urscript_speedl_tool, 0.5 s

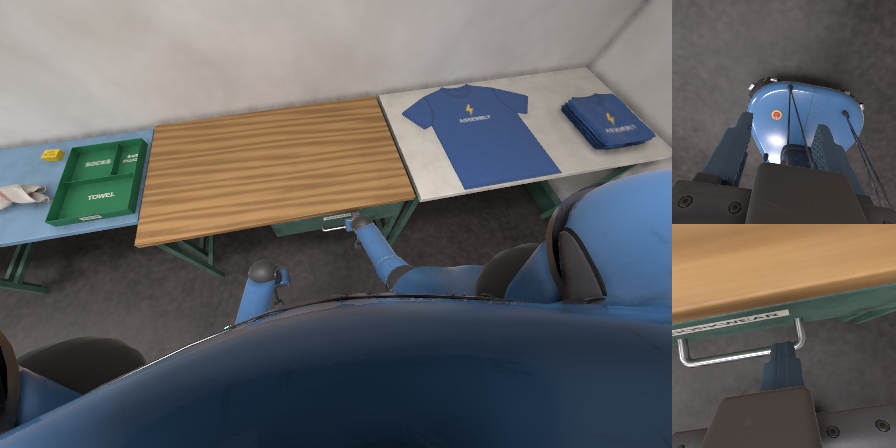R 78 973 475, -9 87 49, 98 -1 20, 0. L -206 878 179, -2 100 8, 98 1 20, 59. Base. Camera 1083, 0 90 43, 100 0 0

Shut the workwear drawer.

speedl(in_tool([-0.086, 0.015, -0.138, 0.03, -0.21, 0.00]), a=5) # right
rq_move(91) # right
speedl(in_tool([0.001, 0.000, 0.000, 0.00, 0.00, 0.00]), a=5) # left
rq_move(67) # left
set_base([-0.001, 0.000, -0.001])
